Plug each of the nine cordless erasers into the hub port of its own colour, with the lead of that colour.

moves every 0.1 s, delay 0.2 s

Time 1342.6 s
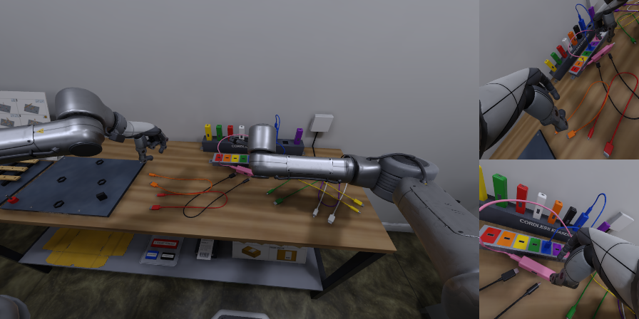C543 R516622375487599506542500591021t514525634i516577635m507547580r489543571e595579317 L430597357499600500451500413013t516470622i518428624m507453580r490457571e353543274 E504542

R501515498
R501522498
R501522499
R501520499e498508498
R501515499
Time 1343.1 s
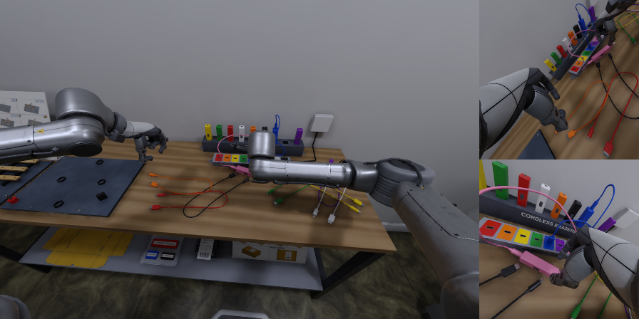C543 R516631374487599505541501591021t514525634i516577635m507547580r489543571e595584315 L430597357499600500451500413013t516470622i518428624m507453580r490457571e353543274 E504542

R501510499
R501507499
hold
R501501499
hold
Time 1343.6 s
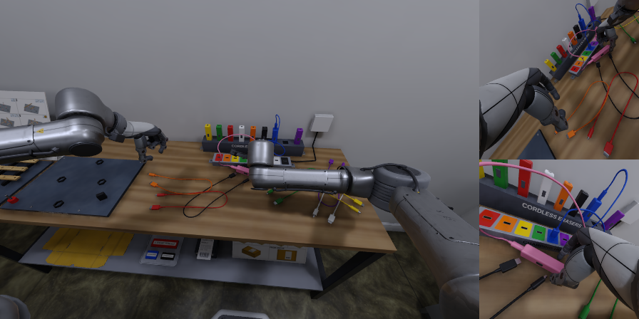C543 R516635374487599505541501591021t514525634i516577635m507547580r489543571e595586315 L430597357499600500451500413013t516470622i518428624m507453580r490457571e353543274 E504542

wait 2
Rt501504500i500497500
Rt501506500i500496500
Ri500495500
Rt501505500i500495500
Rt501504500i500495500
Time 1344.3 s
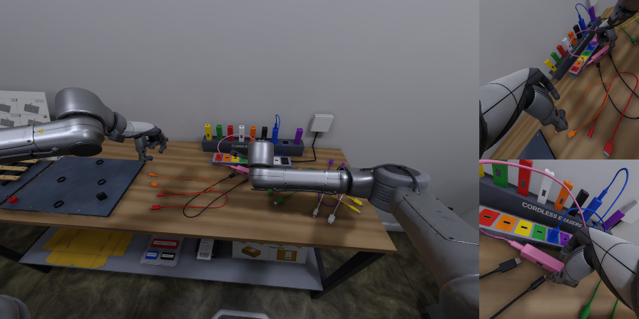C543 R516635374487599505541501591015t515530634i516574635m507547580r489543571e595586315 L430597357499600500451500413013t516470622i518428624m507453580r490457571e353543274 E504542

Rt501504500i500495500
Rt500502500i500495500
Rt500504499i500496499m500500499
Rt501509497i502492497m500500497r500501497
Rt501514496i502488496m500500496r500500497
Rt501513496r500500497
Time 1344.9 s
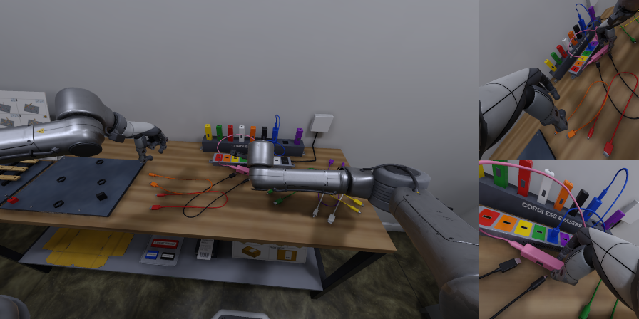C543 R516635374487599505541501591009t516532635i516569636m507547580r489543571e595586315 L430597357499600500451500413013t516470622i518428624m507453580r490457571e353543274 E504542

Rt501513497m500500497r500500497
Rt501513497m500500497r500500497
Rt501512497m500500497r500500497
Rt501512496m500500497r500501497
Rt501512496m500500497r500501497
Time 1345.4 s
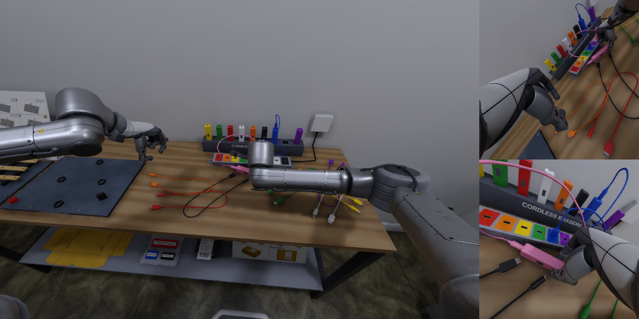C543 R516635374487599505541501591008t516534634i517569635m507547574r489544565e595586315 L430597357499600500451500413013t516470622i518428624m507453580r490457571e353543274 E504542

Rt501512496m500500497r500501497
Rt501512497m500500497r500501498
Rt501512497m500501497
R504499498t501512497r500502499
R509499495t501512497
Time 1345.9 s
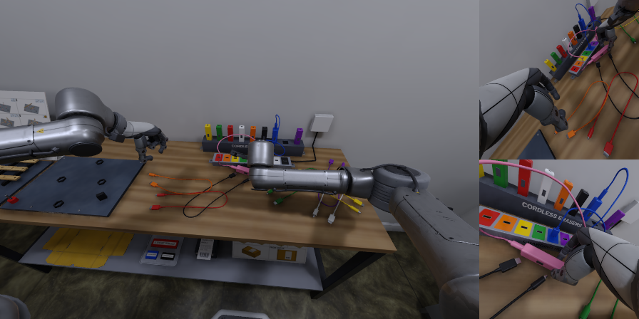C543 R516635374487599505541501591008t516534634i517569635m507548570r489545561e595586315 L430597357499600500451500413013t516470622i518428624m507453580r490457571e353543274 E504542

R515499492t501512497
R520498490t501512496
R522498490t501512496 L501498499
R523499490t501512496
R521500490500500499500t501512497e518496491
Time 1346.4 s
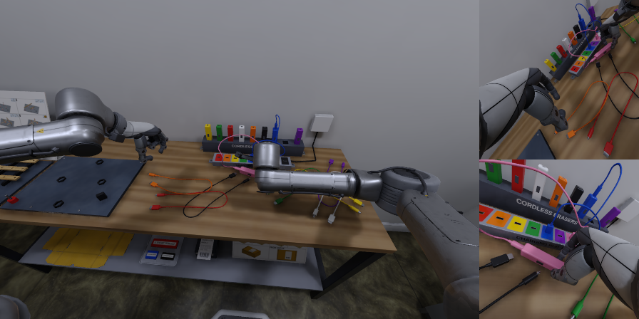C543 R522635372487599505541501591009t516534634i516569635m507548568r489547560e602586311 L430597357500600500451500413013t516470622i518428624m507453580r490457571e353543274 E504542

R517499491t501512497
R513499493t501512497
R510500495t501512497
R506499497t501512497
R503499498t501512497
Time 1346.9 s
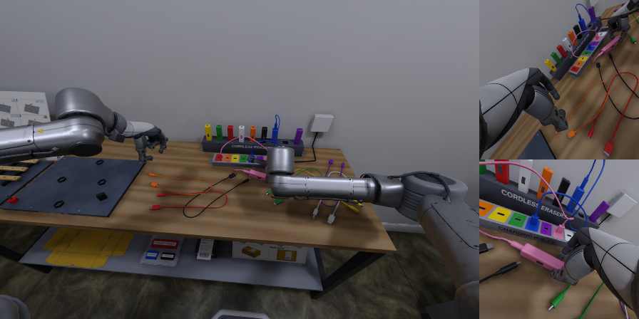C543 R531635368488599505541500591009t516534634i516569635m507548568r489547560e609585307 L430597358499600500451500413013t516470622i518428624m507453580r490457571e353543274 E504542

Rt501512497
Rt501512496
R501499499t501512496
Rt501512496
Rt500506499i501494499
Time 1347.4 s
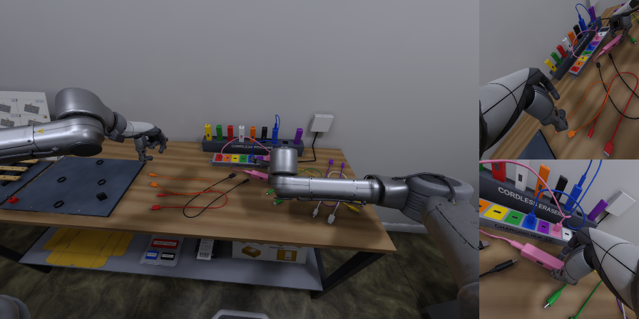C543 R531635367488599505541500591009t516534634i516569635m507548568r489547560e610585307 L430597358499600500451500413013t516470622i518428624m507453580r490457571e353543274 E504542

Rt500500501i500500501
Ri500501500
Rt500500499
Rt500499499i500501499
hold
Rt499495500i500504500m500500501
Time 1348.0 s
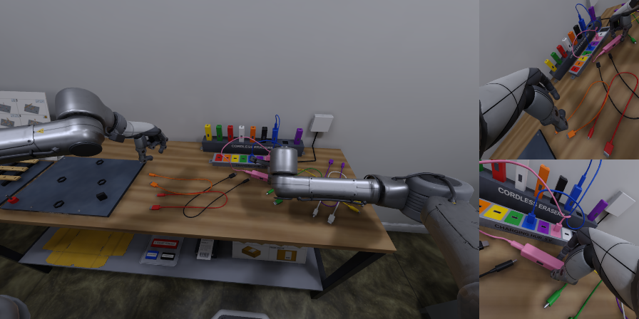C543 R531635367488599505541500591012t515532634i516571635m507548568r489547560e610585307 L430597358499600500451500413013t516470622i518428624m507453580r490457571e353543274 E504542

Rt499492500i500507500m500499506r500498505
hold
Ri500503500m500500507r500499506
Rm500500506r500499506
Rt500499500m500500505
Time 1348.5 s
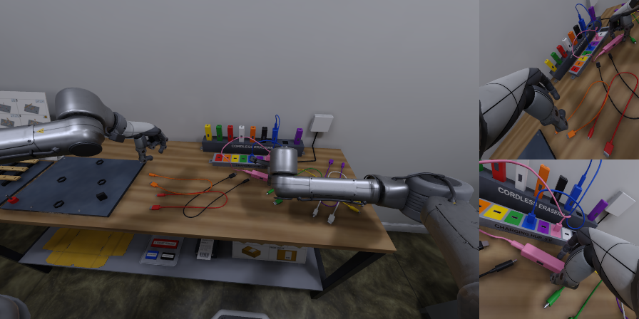C543 R531635367488599505541500591023t514524634i516578635m507547576r489545567e610585307 L430597358499600500451500413013t516470622i518428624m507453580r490457571e353543274 E504542

Rr500499503
Rr500499502
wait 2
R497499501501500501500
R490498504501500502500
R482498507501500503500
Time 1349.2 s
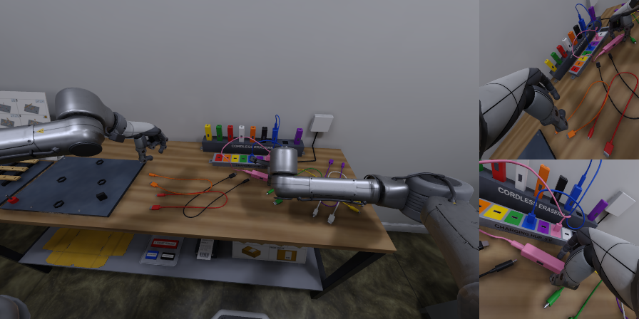C543 R530635368487599506541500591023t514523634i516578635m507547579r489543571e610585307 L430597358499600500451500413013t516470622i518428624m507453580r490457571e353543274 E504542

R475499510502500505500
R474500511503500506500e482507508
R478501509503500505500e484505507
R484500507502500503500
R489500505501500502500
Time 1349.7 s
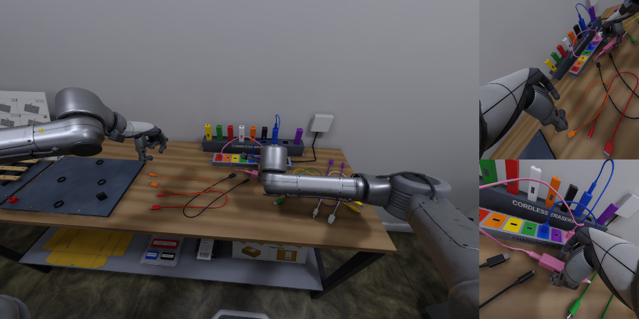C543 R519635373480598509541500591023t514523634i516578635m507547579r489543571e602588310 L430597358499600500451500413013t516470622i518428624m507453580r490457571e353543274 E504542

R492500502501500502500
hold
hold
hold
Rt501503500i500497500
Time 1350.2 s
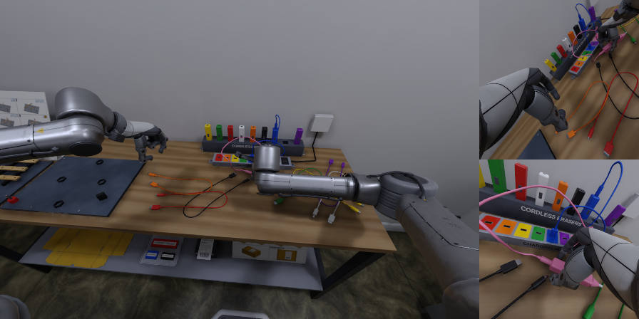C543 R516636374478597510541500591023t514523634i516578635m507547579r489543571e599589311 L430597358499600500451500413013t516470622i518428624m507453580r490457571e353543274 E504542

Rt501504500i500496500
Rt501504500i500496500
Rt501504500i500496500
Ri500496500
Rt501503500i500496500
Rt501503500i500496500
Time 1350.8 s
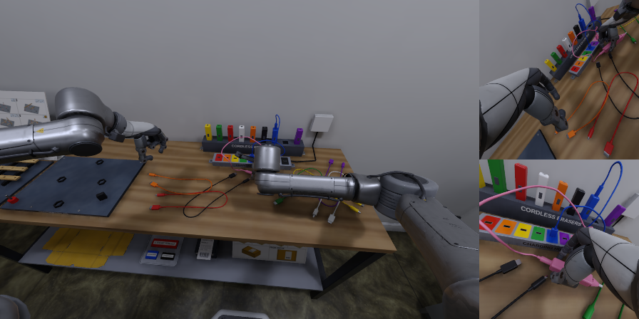C543 R516636374478597510541500591015t515529634i517573635m507547579r489543571e599589311 L430597358499600500451500413013t516470622i518428624m507453580r490457571e353543274 E504542

Rt501503500i500495500
Rt500503500i500495500
Rt500501500i500498500
Rt500506498i501494498m500500499r500500498
R501500500t501511497i502490496m500500496r500500497
Rt501512496i502489496r500500497
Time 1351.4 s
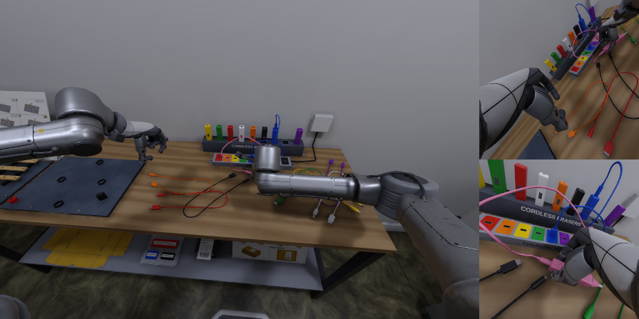C543 R516636374478597510541500591010t515531634i517568636m507547579r489543571e599589311 L430597358499600500451500413013t516470622i518428624m507453580r490457571e353543274 E504542

Rt501513497i502488497m500500497r500500497
Rt501512497m500500497r500500497
Rt501512497m500500497r500500497
Rt501512497i501488496m500500497r500500497
Rt501512497m500500497r500501497
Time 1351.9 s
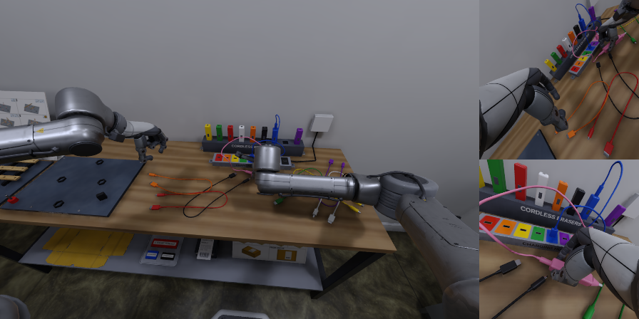C543 R516636375478597510541500591009t516532634i517568636m507548574r489543566e599589311 L430597358499600500451500413013t516470622i518428624m507453580r490457571e353543274 E504542

Rt501512497m500500497r500501497
Rt501512497m500500497
Rt501512497m500501497r500501498
R501497498t501512497
R501494498t501512497r500501499
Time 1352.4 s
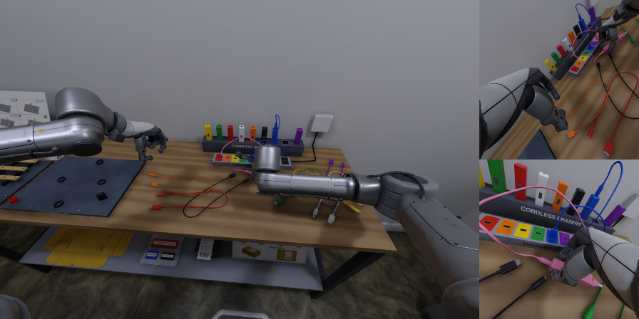C543 R516636375478597510541500591009t516532634i517567635m507548569r489545562e599589311 L430597358499600500451500413013t516470622i518428624m507453580r490457571e353543274 E504542

R501488499500499501500t501512497r500502499
R502483499501498501500t501513497
R504478498501497501500t501513497
R505473497501496501500t501513497e511484501
R508471496500496502500t501513497e513482500
